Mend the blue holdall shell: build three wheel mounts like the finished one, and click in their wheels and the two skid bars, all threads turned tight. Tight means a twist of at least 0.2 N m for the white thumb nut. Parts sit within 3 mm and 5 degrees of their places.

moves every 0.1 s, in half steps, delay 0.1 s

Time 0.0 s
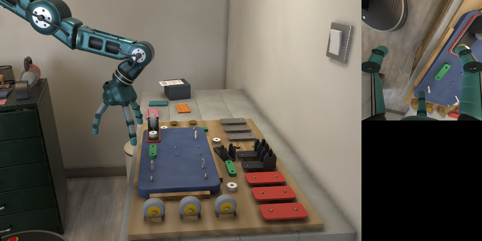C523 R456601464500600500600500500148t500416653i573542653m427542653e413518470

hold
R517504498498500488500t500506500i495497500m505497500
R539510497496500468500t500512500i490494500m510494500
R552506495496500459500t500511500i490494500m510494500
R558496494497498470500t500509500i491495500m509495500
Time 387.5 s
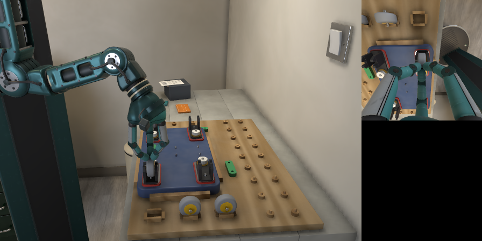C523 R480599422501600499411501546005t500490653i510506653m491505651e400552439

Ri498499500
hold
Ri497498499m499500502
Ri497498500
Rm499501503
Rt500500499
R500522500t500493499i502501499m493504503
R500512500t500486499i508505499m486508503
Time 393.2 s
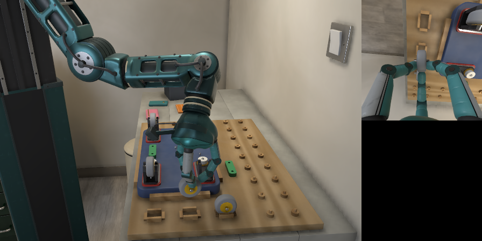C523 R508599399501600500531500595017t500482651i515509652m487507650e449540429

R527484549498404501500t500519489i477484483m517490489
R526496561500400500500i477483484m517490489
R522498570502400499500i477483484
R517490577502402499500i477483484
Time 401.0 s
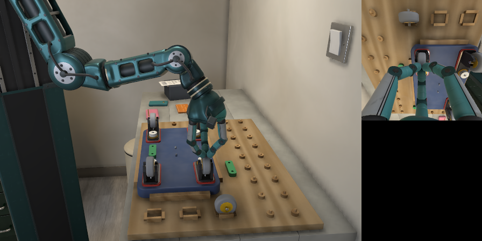C523 R516599425502600500411501545004t500490652i509505651m491505651e435547437

hold
Ri495497498
hold
R496522502t500503498i497498499m501499499
R496510502t500494500i504502501m493504501
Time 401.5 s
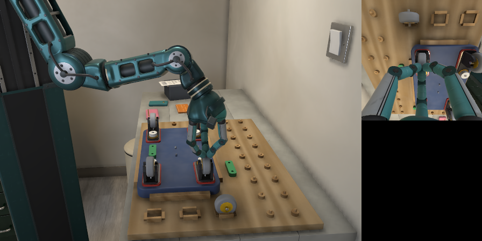C523 R516599424502600499411502545002t500491652i509505650m494504650e434547437

R498500501t500485501i512507502m485509503
R499490503t500482501i515509503m483510503
R499482498500502500500i514508502m484509503
R501478493500508500500i507504501m493504501
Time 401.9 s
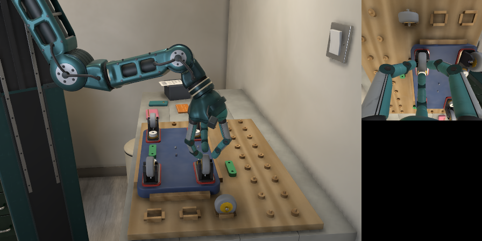C523 R516598425500600500411500545031t500475652i520512652m480512652e434547437

R509476479500524500500
R519470460500544500500
R527468445500564500500
R528470435501578502500
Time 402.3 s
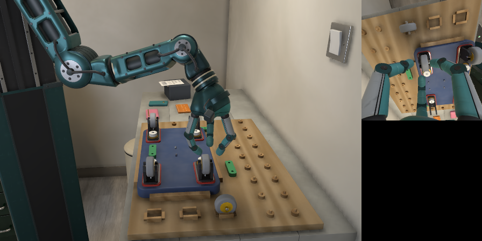C523 R518592419500600500423500564040t500472652i525514653m475514653e438545436

R527468436500586500500
R522464440498588501500
R518464449498588501500
R518462458498588501500
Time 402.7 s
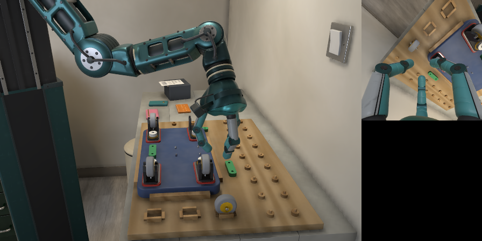C523 R524585406500600500475500597040t500472652i525514653m475514653e452538432

R516464466498584501500
R516466475500576500500
R512476484500560500500
R509486491500538500500
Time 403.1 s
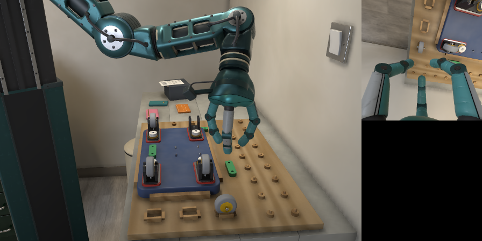C523 R527578400500600500532500595040t500472652i525514653m475514653e466526428

R503496496501520502500
hold
hold
R501500502
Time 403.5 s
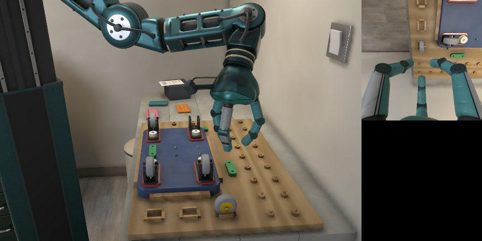C523 R528577399500600500544500590040t500472652i525514653m475514653e471520426

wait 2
R500502500
R500508500e498510501
R500520500e498522501
R500534500e498536501
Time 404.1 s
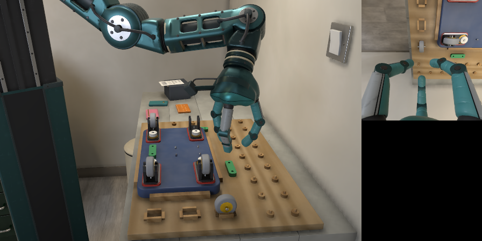C523 R528578399500600500544500590040t500472652i525514653m475514653e471521426

R500548500e498544501
R500558500e500546500
R500552500e500546500
R500546500e500546500
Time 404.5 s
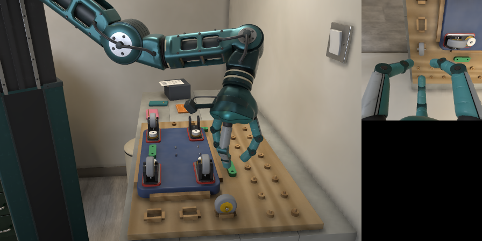C523 R528589399500600500544500590040t500472652i525514653m475514653e471529427

R500546500e498546501
R499546498e498546501
R500544500e498546501
R500546500e498546501
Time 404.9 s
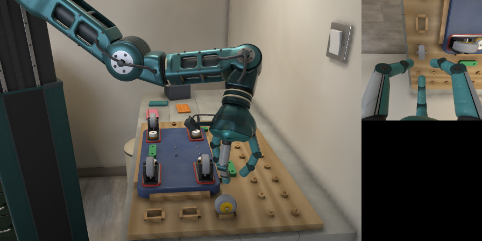C523 R528598399500600500544500590040t500472652i525514653m475514653e471539426

R500546500e498546501
R500538500e498546501
R500524500e498540501
R500510500
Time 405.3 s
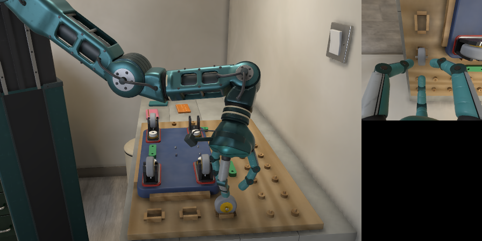C523 R528607399500600500544500590040t500472652i525514653m475514653e471548426

hold
hold
hold
hold
R500510500
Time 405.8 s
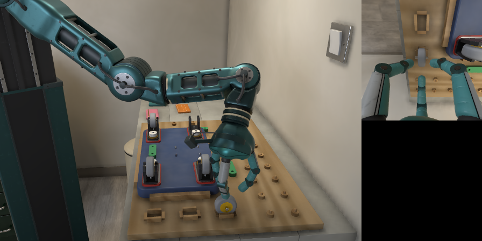C523 R528608399500600500544500590040t500472652i525514653m475514653e471551426

R500518500497500499500
R500526500
R498530501
R500526500
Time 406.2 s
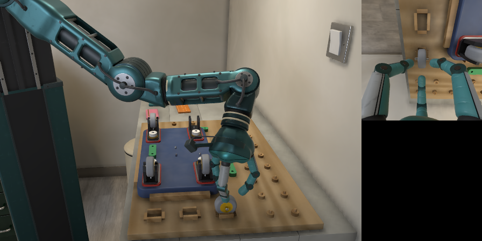C523 R528611399500600499544501590040t500472652i525514653m475514653e471551427

R500518500
R500508500
hold
hold
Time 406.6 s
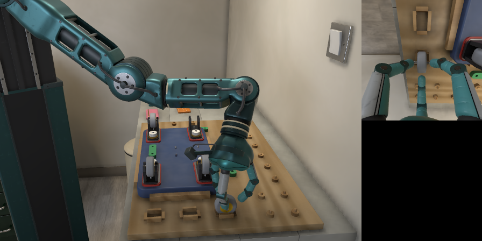C523 R528615399500600499544501590040t500472652i525514653m475514653e471551427

R500500500t500505500i494497499m506497499
Rt500511500i490494499m511494499
Rt500512500i489494500m511494500
Rt500512500i490494500m510494500
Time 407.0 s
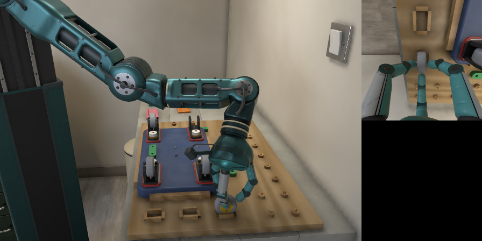C523 R528615399500600499544501590025t500479652i518511652m482511652e471551427

Rt500503498i496498497m504497497
Rt500510493i486492490m514492490
Rt500518488i477487483m523487483
Rt500514493i482490489m517490490
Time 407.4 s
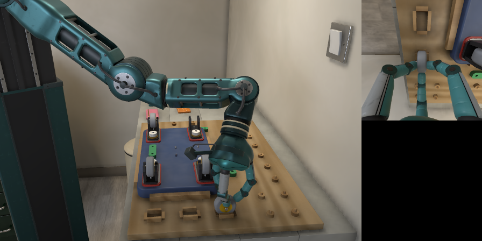C523 R528615399500600499544501590018t500482652i516509651m486508651e471551427

Rt500513494i484491491m513493493
R498498501
R500494500
R500488500
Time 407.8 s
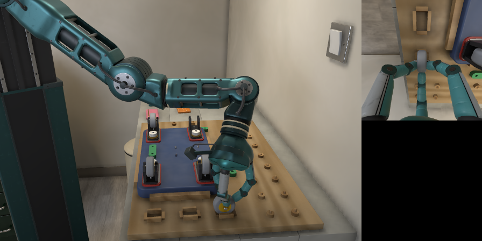C523 R528615399500600499544501590018t500482651i516509651m487508651e471551427

R500480500
R500474500
R502456504
R503432510501496497500i484490491
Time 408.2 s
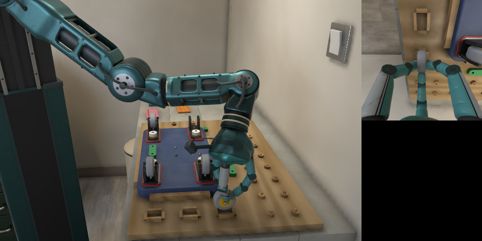C523 R528610399500600499544501590018t500482651i516509651m487508651e471551427

R507420526499486494500i484489491
R514422547498474488500t500514493i483489490m514492492
R512436573498460488500t500516492i481487488m516491490
R499460598497452495500t500518490i478485485m518490488
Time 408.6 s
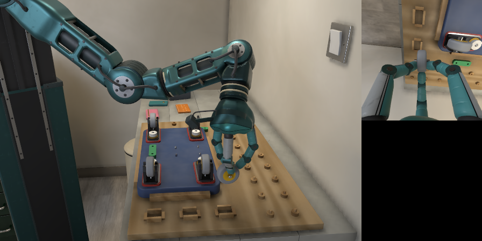C523 R530594406507600499532499595017t500482651i516509651m487507650e469553430

R488482616498446501500t500519489i477485484m519489487
R481494624499442503500i477485484
R475500627497442504500i478484484m518489488
R470502630497442506500t500516492i480486487m515491490
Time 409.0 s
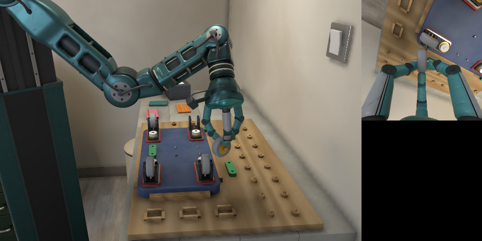C523 R527591430507600500492500600016t500483651i515509651m488507650e463560442

R465500633499442510500t500514493i483487489m513492492
R464500635499442510500i484487490m512493493
R468500638499442507500t501513494i485488490m511493494
R471502641500444504500i485488490
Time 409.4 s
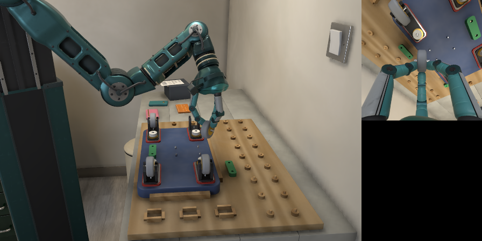C523 R520591458501600499452501588017t500482651i516509651m487507650e456564454

R475498643501444502500t501514493i484487489m512493493
R475492643503444501500t501513493i485487490m511493493
R476484631502450499500t501515492i483486488m513492492
R478478612502458499500t501517491i480484486m516491490
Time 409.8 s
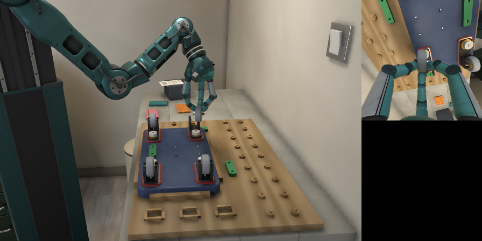C523 R514590488500600500421500562017t500482651i516509651m487507651e451564466

R483486582502470499500t501519490i478483484m518489488
R489510547503482501500t501517491i481484486m516491490
R495526521501492502500t501515492i483485488m513492492
R500528504t501514493i485486489m511493493
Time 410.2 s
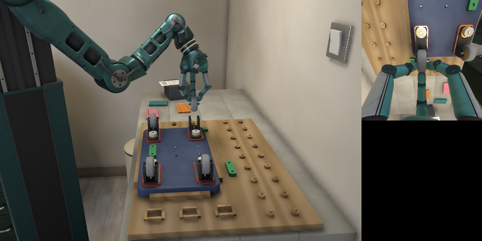C523 R511589503500600500411500545017t500482651i515509651m488507651e449561474

R500520500t501513493i486486490m510494494
R499510498502500499500t501513493i486486490
Rt501513493i485486490
Rt501514493i485486489
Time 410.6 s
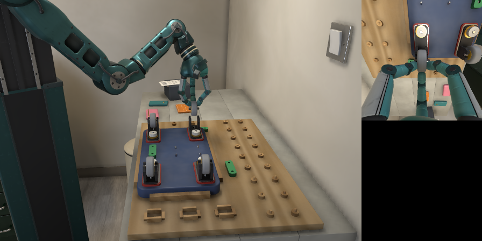C523 R511593503500600500411500545017t500482651i516509651m488507651e448563473

Ri485486490m509494495
Ri485485490
Rt501514493i485485489
Rt501514493i485485489
Rt501514493i485485489m509494495
R500502500t501514493i485485489m509494495
R501506502499498498500t501514493i485485489m509494495
R501516502t501514493i485485489m508495495
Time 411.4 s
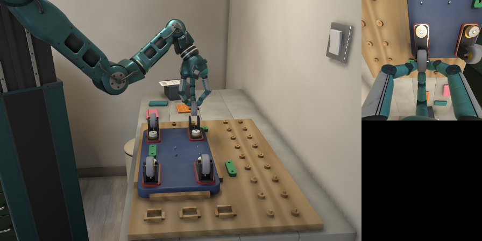C523 R511593503500600500411500545017t500482651i516509651m487507651e448563473

R501528502t501514493i485485489m508495495
R500532500t501514493i485484489m508495495
R500530500t501514493i485484489
R500524500t501514493i485484489m508495496
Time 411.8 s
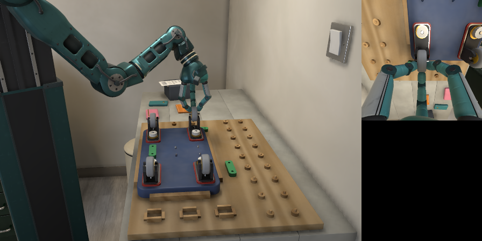C523 R511599503501600500410501544017t500482651i516509651m487507651e447564472

R500518500t501514493i485484489
R500512500t501514493i485484489
R498508501t501514493i485484489m507495496
R498504501t501515493i485484489m507495496
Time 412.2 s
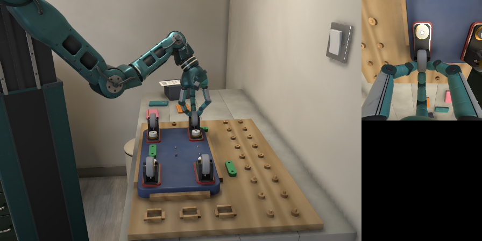C523 R511602504501600500410501544017t500482651i516509651m487507651e446565472

Rt501515493i485484489m507495496
R500500500t501515492i485484488m507495496
Rt501515492i485483488m507495496
Rt501515492i485483488m507495496
Rt501508496i492492495m503498498
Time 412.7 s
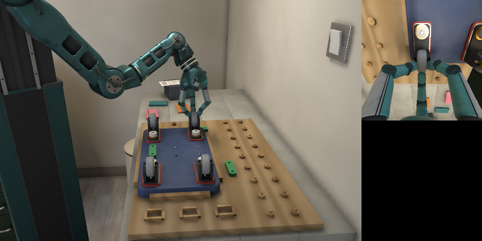C523 R511603504501600500410501544017t500482651i515509651m487507651e446565472

Rt500500501i500500501m501500500
Rt500499500i501500500m499501500
R500500500t500499500i501501500m498501500
Rt500498499i501501499m498501500
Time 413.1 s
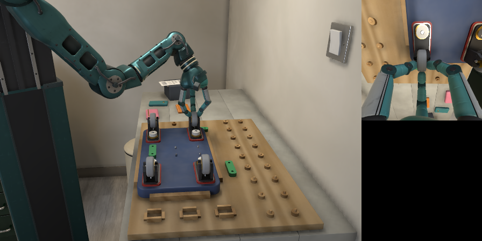C523 R511603504501600500410501544020t500480652i517510652m487508651e446565472

Rt500498499i502501499m497502500
Ri502501500m498501500
Rt500499500
R500498500t500499501m497502501
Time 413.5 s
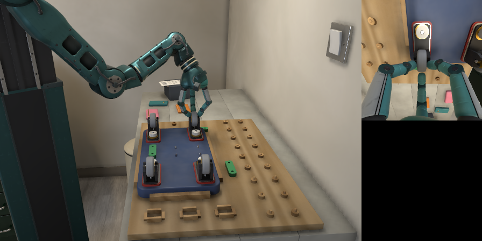C523 R511603504501600500410501544025t500478651i519511651m484509651e446565472

R500496500t500498501i501501501m496502501
R500488500m496502501
R500478500i501501501
R500474500m498501501
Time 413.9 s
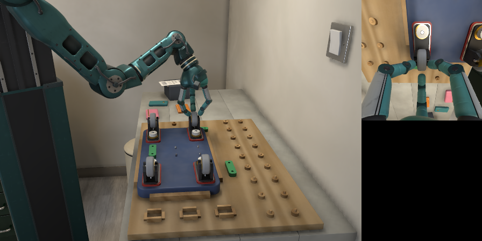C523 R511601504501600500410501544029t500477652i520512652m481511652e446565472

R500478500
R499486498
Rt500499500
R500500500i501500500
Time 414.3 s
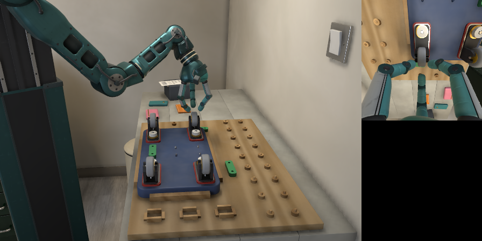C523 R511597503501600500410501544031t500476652i520512652m479512652e447564472

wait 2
Rt500504500i496498500m504497500
hold
Rt500504500i496498500m505497500
Rt500504500i496498500m505497500
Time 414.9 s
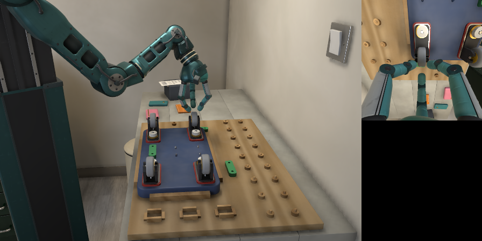C523 R511597504501600500410501544025t500479652i518510652m482510653e447564473

Rt500504500i496498500m505497500
Rt500504500i496498500m505497500
Rt500504500i496498500m505497500
Rt500504501i496498500
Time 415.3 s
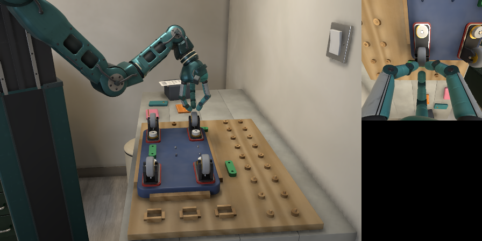C523 R511597504501600500410501544014t500484652i514508652m488507653e447564473

Rt500504501i496497500
Rt500501500i499499500m502499499
Rt500506497i492496496m508496496
Rt500502500i499499500m501500500
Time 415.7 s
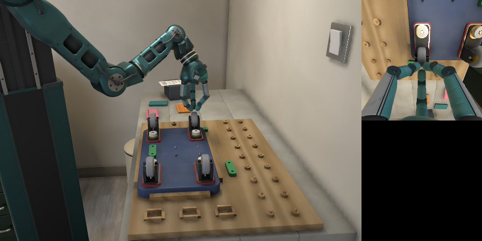C523 R511597504501600500410501544006t500488653i510506652m491505652e447564473

R501500493500498500500
R499500482501498502500
R500504479
R501508488
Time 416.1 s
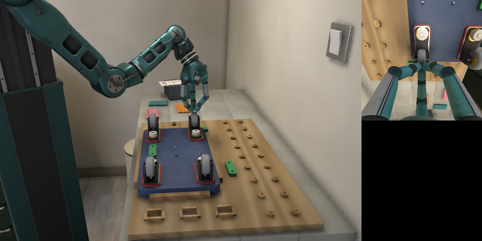C523 R511597501500600500410500543004t500489653i509505653m492505652e447564472

R501512497
R500514500
R500518500m499501500
R500522500
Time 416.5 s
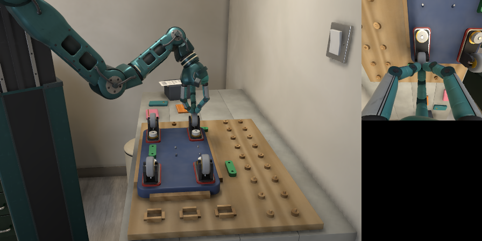C523 R511599501501600501410500543004t500489653i509505652m492505652e446565470

R500526500
R500528500
R500530500
Rt500500499m499501501
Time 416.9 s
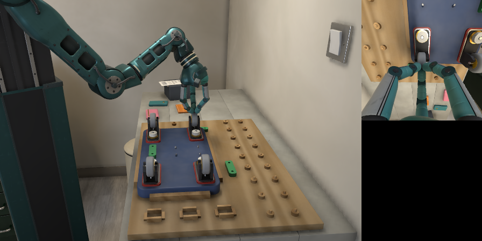C523 R511599500501600501410501543004t500489653i509505652m492505652e446565470

Ri499499502
Rm498501502
Rt500503499i498499500m502499500
Rt500507497i493496496m507496496
Rt500507497i492496495m508495495
R501522502t500503498i496498497m505497497
R501510502t500487501i510506501m488507502
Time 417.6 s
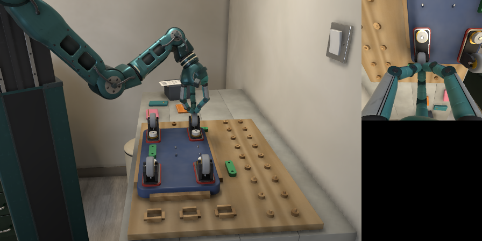C523 R511599500501600501410501543001t500491651i509505651m494503650e446565470

R499500503t500470502i525515502m471517503
R501490502t500467502i531518503m467519503
R498476501t500476500m473516501
R497466499m487507500
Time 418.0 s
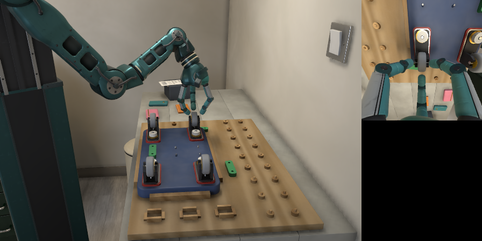C523 R511599501500600500410500543050t500465653i529517653m472516653e447565471

R499468503502502499500
R501480511503506496500
R504500532507518487500
R505522561514534472500
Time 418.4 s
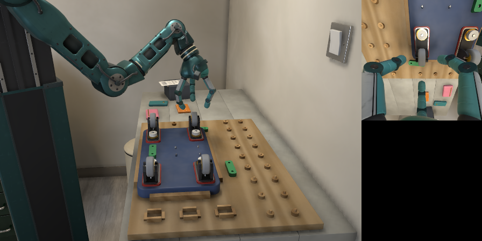C523 R511593501501600501411501545076t500454652i540523653m460523653e448564472

R505534572517548459500
R504538566515552456500
R503546548511542462500
R503564526507526476500
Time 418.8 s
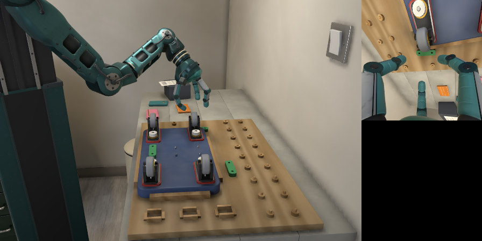C523 R513598515527596507430515570076t500454652i540523653m460523653e441565477

R502566508
R502552499501504497500
R500528500
hold
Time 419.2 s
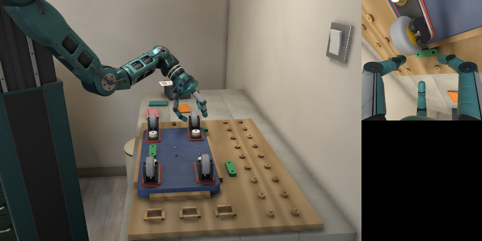C523 R514610518538592506441520578076t500454652i540523653m460523653e439565478

R498502501
hold
hold
hold
R502508499
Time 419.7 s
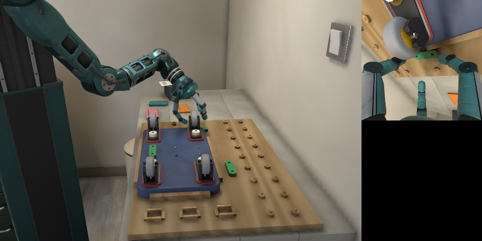C523 R514612518539592506441520578076t500454652i540523653m460523653e438565478

R503516501
R501524502
R500528500
R500526500
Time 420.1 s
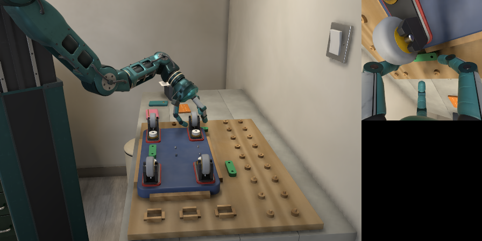C523 R514615518539592506441520578076t500454652i540523653m460523653e439565478

R500518500
R504508500
R508502498
R513500500
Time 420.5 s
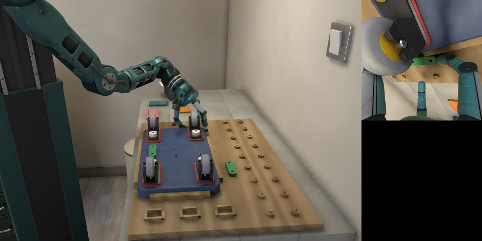C523 R514619518539592506441520578076t500454652i540523653m460523653e439565478

R514500501
R519500501
R522500502
R526498502
